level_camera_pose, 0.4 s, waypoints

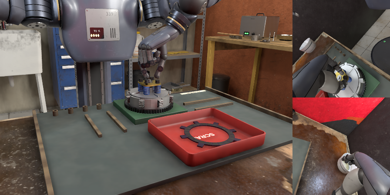R -341 -29 506, 0 100 0, 1 0 -100, 96, tips 15 -12 123, 21 106 124, 4 106 125, -13 107 122, -28 104 102. L 18 156 693, 1 100 0, 98 -1 18, 5, tips 15 -33 124, 16 -62 126, 7 -44 67, -10 -41 60, -22 -40 54. Camera 268, 1 31 95, 100 -2 0
R415493376500600500501500400096t500500500i500500500m500500500r500500500l500500500 L505539423501600500598499518005t500500500i500500500m500500500r500500500l500500500

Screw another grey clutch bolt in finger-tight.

L504539423500600500577500564006t500501500m500500506r500501506l501501505
